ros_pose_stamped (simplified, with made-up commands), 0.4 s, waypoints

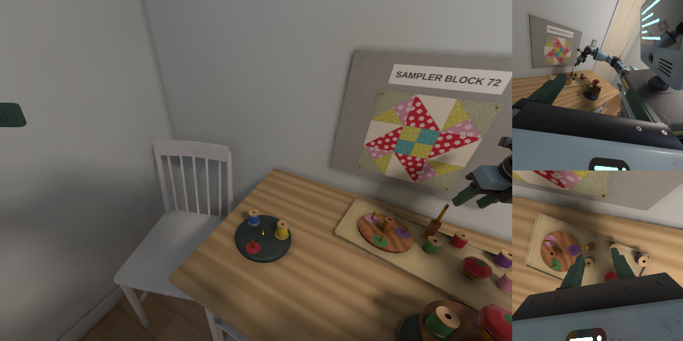R 484 -635 968, 34 -11 -93, -32 -95 -1, 48. L 374 163 1277, -5 -100 -7, -99 4 12, 110. Base. Camera 198 -19 1337, 81 -18 -55, -22 -98 0
right_pose: {position: {x: 0.4842, y: -0.6353, z: 0.9676}, orientation: {x: 0.970, y: -0.160, z: 0.181, w: 0.026}}
right_gripper: {position: 0.0483}
left_pose: {position: {x: 0.3742, y: 0.1633, z: 1.2773}, orientation: {x: 0.536, y: -0.499, z: 0.437, w: 0.523}}
left_gripper: {position: 0.1100}
base: {forward: 0.0000, left: 0.0000, turn_left: 0.000}

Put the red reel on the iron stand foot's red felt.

right_pose: {position: {x: 0.4726, y: -0.6759, z: 0.8835}, orientation: {x: 0.965, y: -0.187, z: 0.183, w: 0.035}}
left_pose: {position: {x: 0.3743, y: 0.1634, z: 1.2773}, orientation: {x: 0.536, y: -0.499, z: 0.437, w: 0.523}}
base: {forward: 0.0000, left: 0.0002, turn_left: 0.000}
